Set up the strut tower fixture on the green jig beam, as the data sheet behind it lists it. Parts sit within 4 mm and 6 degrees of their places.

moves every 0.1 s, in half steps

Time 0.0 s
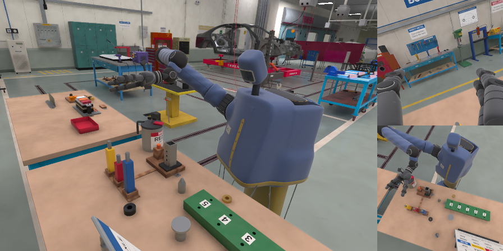C522 R426551481417506445451537579153t500408677i515590678m485590678e463533630

R504498497
R504494497
R505486498e498498508
R505474498e498486508
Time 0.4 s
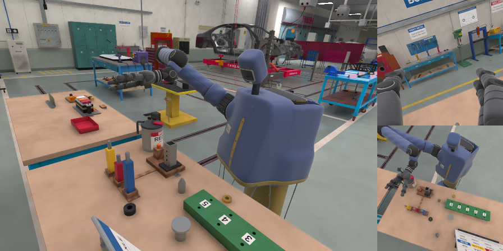C522 R426549481417506445451537579153t500408677i515590678m485590678e463532630

R506462497e498474508
R505454496e500470509
R504448497e500468512
R503450499e499470511
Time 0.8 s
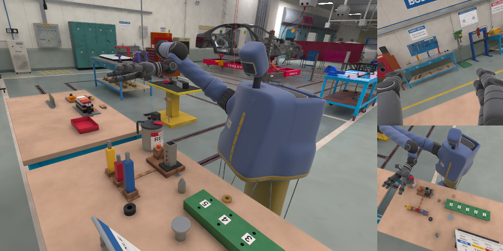C522 R426541481417506445451537579153t500408677i515590678m485590678e463523630

R503454499e497470510
R504456497e498468508
R505454496e500468509
R506458497e498472508
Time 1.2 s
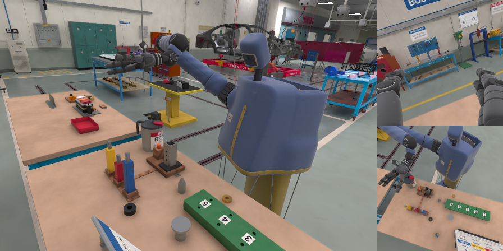C522 R426531481417506445451537579153t500408677i515590678m485590678e464514630

R505462498e497474510
R504460497e497472510
R504458497e497472510
R504456497e497470510
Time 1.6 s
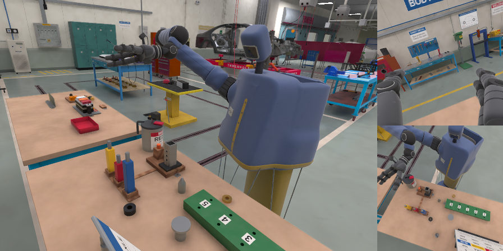C522 R426522481417506445451537579153t500408677i515590678m485590678e463505630

R505458498e497470510
R505456498e499468511
R504458497e499470511
R504456497e497470510
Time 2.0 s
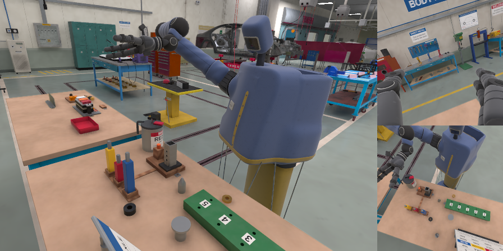C522 R426512481417506445451537579153t500408677i515590678m485590678e464496630

R504456497e497470510
R506460497e497470510
R506468497e495474509
R504480497e495488509
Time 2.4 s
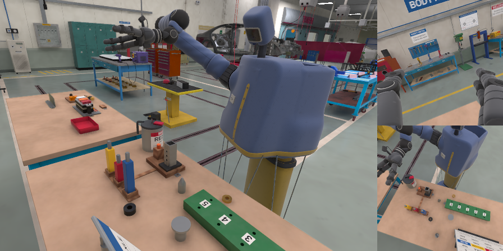C522 R426505481417506445451537579153t500408677i515590678m485590678e463487630

hold
hold
R505496498
hold
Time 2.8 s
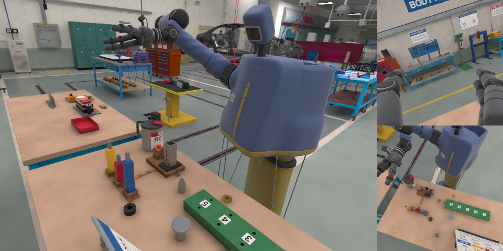C522 R426505481417506445451537579153t500408677i515590678m485590678e463486630

hold
hold
B495502501
B487505502
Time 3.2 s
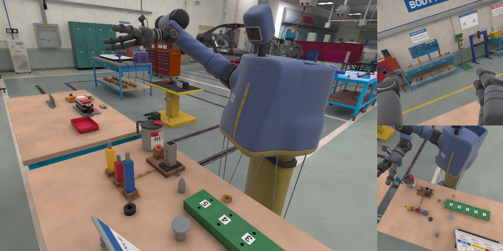C522 R427505481417507445451537579153t500408677i515590678m485590678e464486630

B479507503
B471510504
B464513505
B457515505
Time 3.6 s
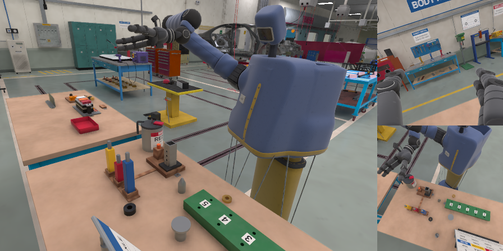C522 R443504478417506444450537578153t500408677i515590678m485590678e476485627

B451517506
B447519507
B442521508
B439521508
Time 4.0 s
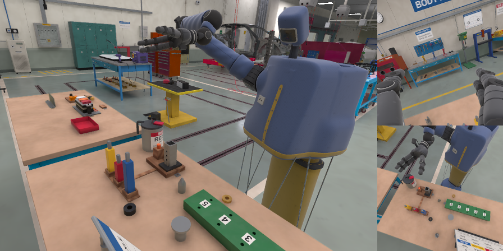C522 R470504473419506442448537577153t500408677i515590678m485590678e498485623

B436522509
B434523509
B434523509
B436523509
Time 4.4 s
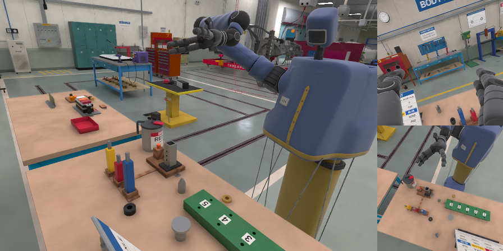C522 R498504468420506440446537576153t500408677i515590678m485590678e526486619

B436523508
B439521508
B443519508
B449518507
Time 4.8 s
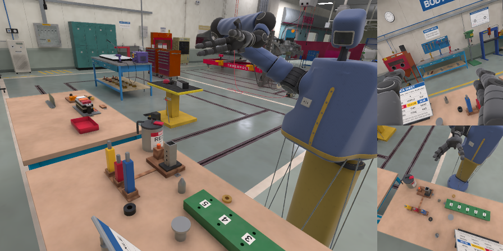C522 R531504464422506438444537574153t500408677i515590678m485590678e552486616

B454517506
B459514505
B466512504
B475509504
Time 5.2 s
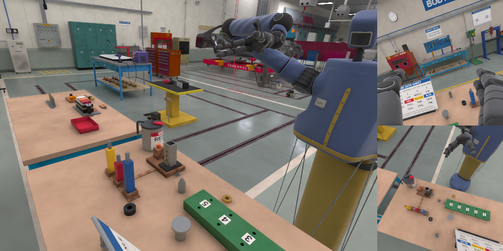C522 R550504462423506437443537573153t500408677i515590678m485590678e569486614

B483506503
B490503501
hold
hold
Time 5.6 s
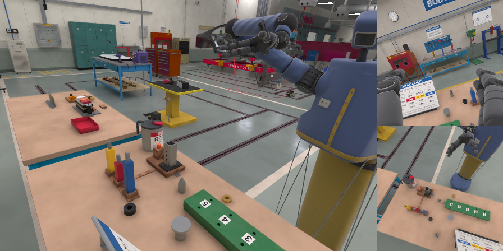C522 R553505461423506437443537573153t500408677i515590678m485590678e574487614

hold
hold
hold
hold
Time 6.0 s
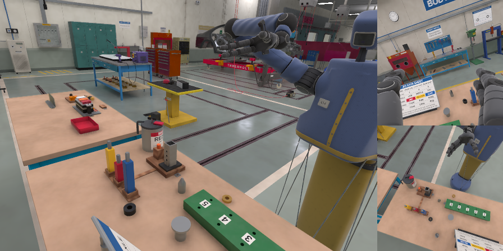C522 R553504461423506437443537573153t500408677i515590678m485590678e574486613

hold
hold
R498510503503500499500t500503500i500497500m500497500
R492524509505498498500t500512500i500489500m500489500
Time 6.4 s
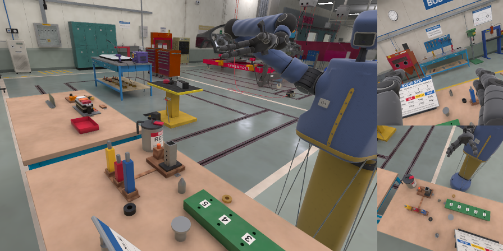C522 R553505462423507437443537573153t500409677i515589678m485589678e574486614

R485538519508498498500i500489500m500489500
R478552527510498494500t500510499i500490499m500490499
R473566531513496493500t500508499i500490499m500490499e491570564
R467576534516494493500t500507500i500489500m500489500e495578573
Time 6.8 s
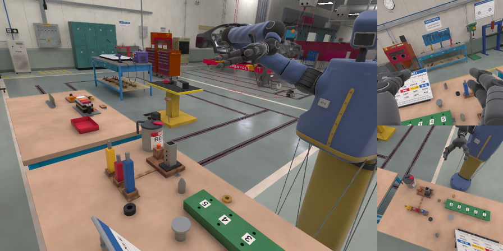C522 R546520468425516436443532575126t500424676i515573678m485573678e572497623

R463578537516494493500t500506500i500488500m500488500e498582572
R463580537516496493500t500506500i500488500m500488500e500578569
R463584537517496491500t500507500i500488500m500488500e505574565
R464582535517494491500t500508500i500488500m500488500e510570560
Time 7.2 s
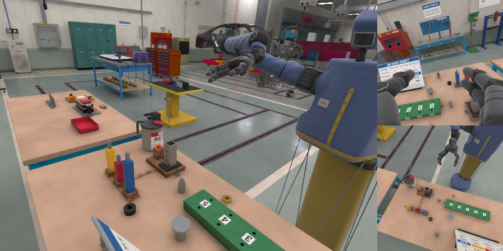C522 R537538477428528436442526577104t500432677i515558678m485558678e572511636

R464582535518494492500t500508500i500488500m500488500e512564560
R463582537517496494500t500509500i500490500m500490500
R463582537516496493500t500509500i500495500m500495500
R463584537517496491500t500510500i500497500m500497500
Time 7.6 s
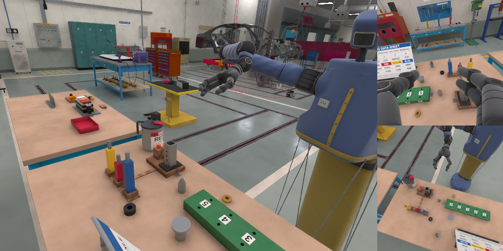C522 R528558485432540439441519578083t500443677i515548678m485548678e574524645

R462580536517496491500t500509500
R462580534516496493500t500501500i500496500m500496500e514540536
R462584534517496494500t500510499i500489499m500489499e513536530
R461582533517496494500t500503500i500498500m500498500e510534524
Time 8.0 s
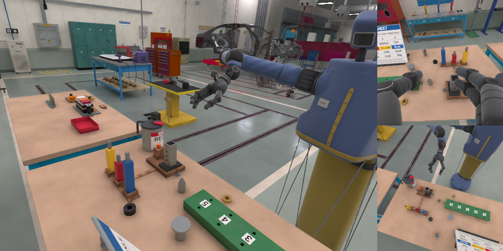C522 R518577493437551442439513578067t500452676i515541678m485541678e576532651

R460584530517496491500t500515498i500493499m500493499e506530517
R458584529517496491500t500499500i500506500m500506500
R459584528517496494500
R458582522517496494500
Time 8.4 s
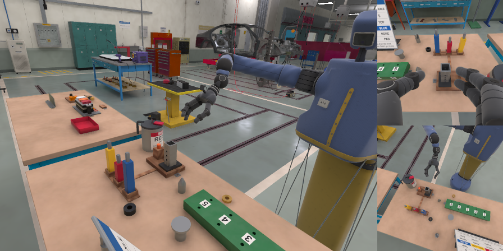C522 R508597500442562448437506577069t500454676i515545678m485545678e575538653

R459580516516496493500
R458576509516496493500e484516480
R463564500513498493500
R471550490512498495500
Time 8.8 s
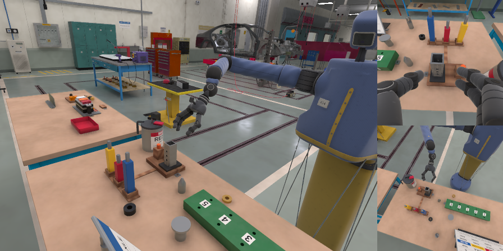C522 R499614501447570453435502576071t500453676i515546678m485546678e572541648

R482534487508498498500
R488518489505500498500
R496506495
R501498498
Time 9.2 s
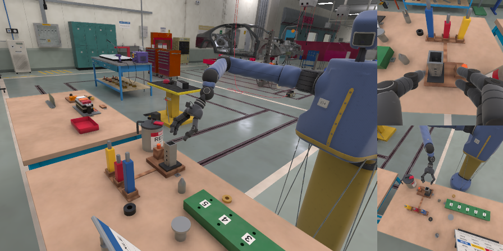C522 R496618500448573455435500576071t500453676i515546678m485546678e569542643

hold
hold
hold
hold
R505496496
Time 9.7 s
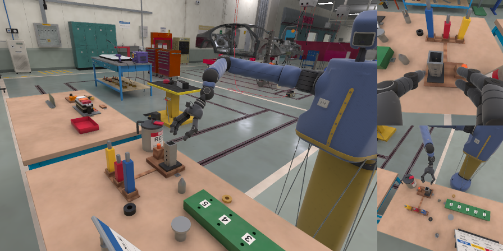C522 R496618500448573455435500576071t500453676i515546678m485546678e568542643

R506494497
hold
hold
R504496497
hold
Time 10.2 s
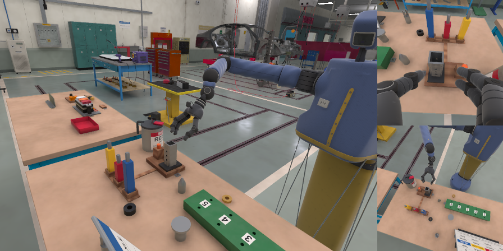C522 R496617500448573455435500576072t500453676i515546678m485546678e568542643

R501498494t500505500i500495500m500495500
R495504484
R488512473t500505500
R480524459t500505500i500495500m500495500
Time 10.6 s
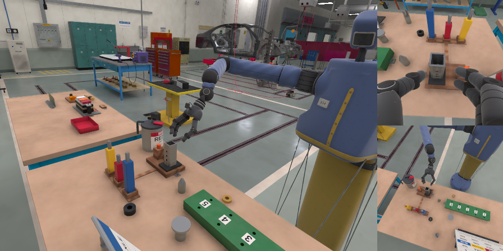C522 R495619496448573455435500576063t500457676i515542678m485542678e566543639

R474532453500498500500t500505500i500495500m500495500
R471536454t500505500e475516454
R474534465t500505500i500496500m500496500
R483526477t500505500i500496500m500496500
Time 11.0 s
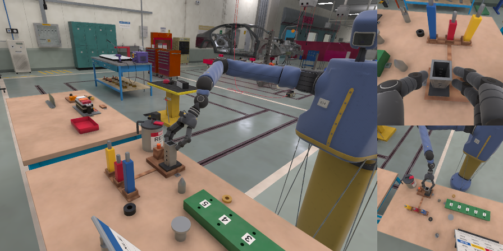C522 R489626488449573455434500575054t500462676i515538678m485538678e561545630

R489516487t500505500i500496500m500496500
Rt500505500i500496500m500496500
Rt500505500i500501500m500496500
Rt500501500i500499500m500499500
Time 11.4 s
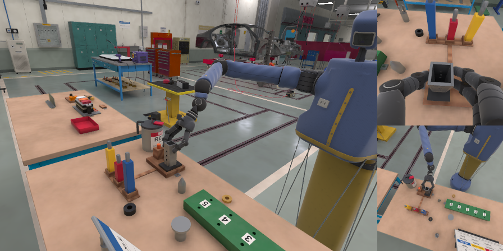C522 R486630486449573455434500575044t500468677i515535678m485534678e561547628

Rt500513496i500489498m500490498
Rt500524491i500480495m500481495
Rt500530487i500476492m500475492
R504496497i500477493
Rt500530488i500475493m500475492
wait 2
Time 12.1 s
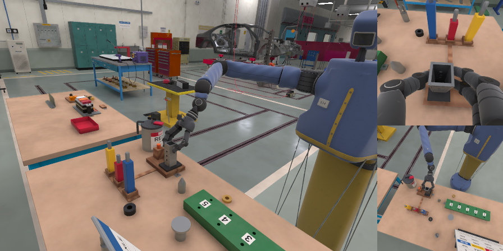C522 R486630485448573455434500575040t500470676i515533678m485533678e560547628

Ri500476493
hold
hold
R502494501
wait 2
R504494500
hold
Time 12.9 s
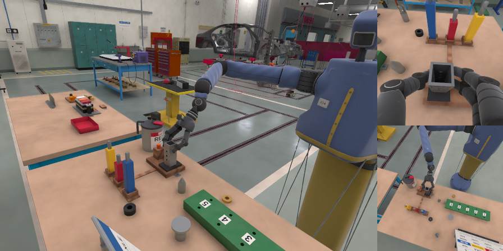C522 R486630486448573455434500575040t500470676i515533678m485533678e561547628

hold
R503490499
R503484499
R503478499
R505472498
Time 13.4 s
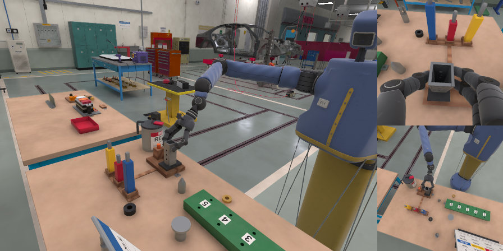C522 R486628486449573455434500575040t500470676i515533678m485533678e561546628

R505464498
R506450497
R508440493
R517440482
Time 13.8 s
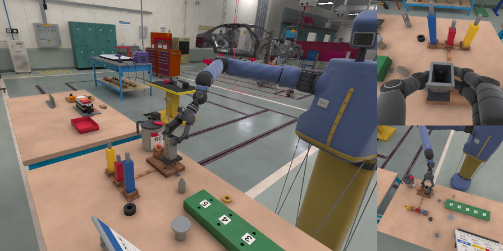C522 R487619485449573455434500575040t500470676i515533678m485533678e561543628

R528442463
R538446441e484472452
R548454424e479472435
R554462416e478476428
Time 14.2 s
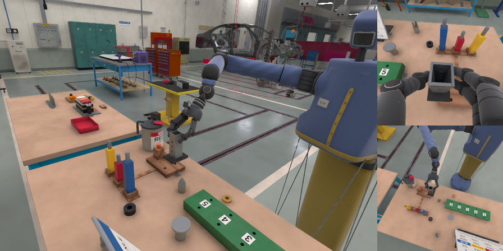C522 R495609471449573455434500575040t500470676i515533678m485533678e558536619

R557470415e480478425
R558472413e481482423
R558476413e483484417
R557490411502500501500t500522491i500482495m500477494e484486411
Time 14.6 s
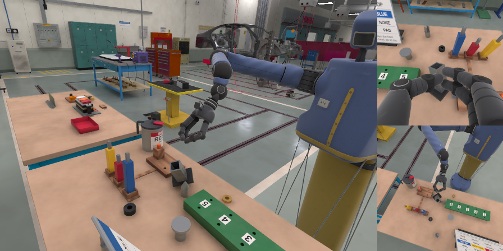C522 R507604452448573455434500575000t500497665i515511671m485511671e554531601

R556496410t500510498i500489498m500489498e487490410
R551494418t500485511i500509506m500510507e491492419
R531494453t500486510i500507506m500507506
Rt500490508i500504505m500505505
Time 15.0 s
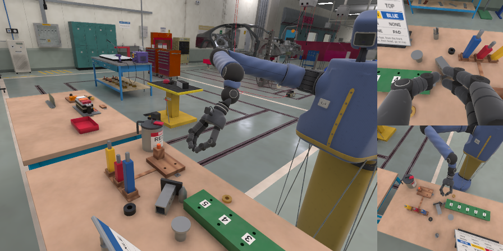C522 R515604438448573455434499575007t500487675i515516677m485516677e552528585

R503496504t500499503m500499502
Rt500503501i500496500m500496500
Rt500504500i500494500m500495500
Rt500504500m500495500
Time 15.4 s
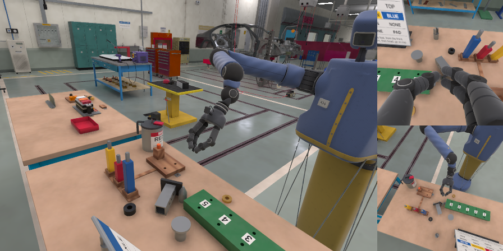C522 R515604439448573455434500575001t500489677i515512678m485513678e552528585

R505498496t500503500i500495500m500495500 B502501499
Rt500502499i500498499m500498499 B508503499
Rt500514493i500489495m500489495 B515506500
Rt500524487i500481491m500482491 B523509500
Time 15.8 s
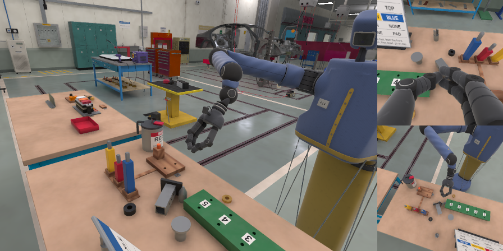C522 R511603436448573455434500575000t500495674i515506677m485506676e549528582

Rt500527483i500478488m500479489 B529511500
Rt500520489i500483492m500484493 B535513500
Rt500513492i500489494m500490495 B539515500
Rt500507496i500493497m500494498 B542516500
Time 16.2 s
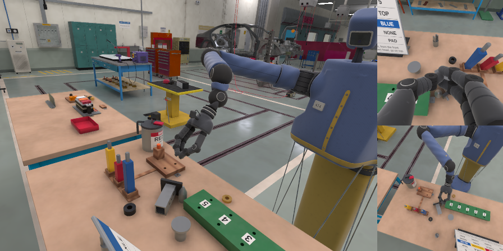C522 R499604424448573455434500575000t500497674i515505676m485505676e538528571

Rt500502498i500498499m500499499 B544516500
Rt500496501i500503501m500504501 B543516500
B541516500
B539515500
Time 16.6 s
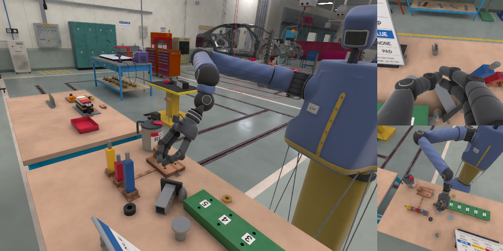C522 R484604410448573455434500575000t500493675i515507677m485508677e523528558

Rm500501501 B534513500
Rt500505498i500496499m500496499 B528511500
Rt500516491i500487494m500486494 B522508500
Rt500526484i500479489m500479489 B514505500
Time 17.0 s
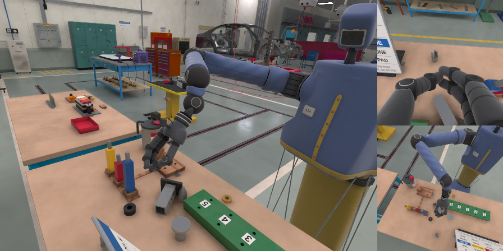C522 R475604402448573455434500575000t500496673i515505676m485506676e513528549

Rt500519489i500485492m500485492 B507503500
Rt500512494i500490496m500491496
Rt500505497i500495498m500495498
Rt500500499i500499500m500500501
